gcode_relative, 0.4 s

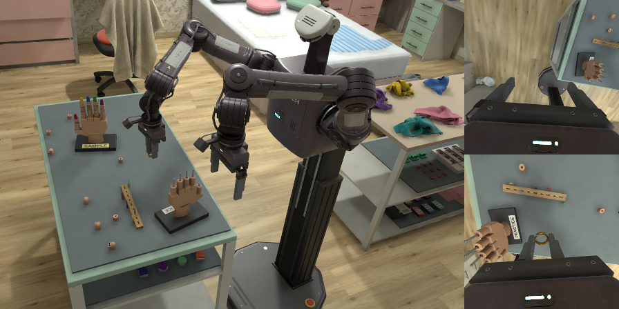R 544 -215 1053, 0 0 -100, 13 -99 0, 28. L 527 245 1266, 0 0 -100, 0 -100 0, 110. Base. Camera 1016 954 1978, -47 -66 -59, -85 51 10

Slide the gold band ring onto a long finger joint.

T1 G91 G1 X-23.0 Y106.5 Z29.7 A0.0 B0.0 C0.0 S0.3
T2 G91 G1 X-0.1 Y0.5 Z0.0
